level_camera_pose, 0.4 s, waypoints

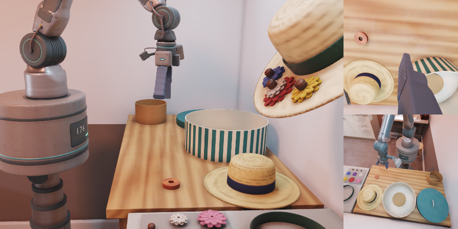R -18 217 1099, 0 100 0, 18 0 98, 90. Base. Camera 467, 0 25 97, 100 -1 0
R496554525500600500518500598090 B500500500

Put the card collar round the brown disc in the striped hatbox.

B493549500
